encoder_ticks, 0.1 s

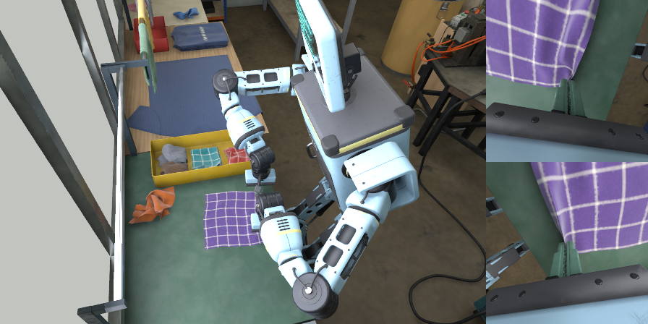R joints 111 13 -118 123 72 -67 30, 298 -32 26, 1 1 -100, 99 -11 1, 2. L joints 84 45 -91 132 61 -88 -8, 317 161 26, 1 0 -100, -99 11 -1, 2. Torso joints 445. Base. Camera 522 714 1086, -14 -65 -75, -98 19 2
3313,2198,706,3447,2869,1285,2388,2,3003,2562,1014,3553,2740,1048,1953,2,445,0,0,2048

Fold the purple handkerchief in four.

3338,2211,729,3452,2909,1276,2365,0,3028,2560,1038,3554,2782,1030,1946,0,445,0,0,2048
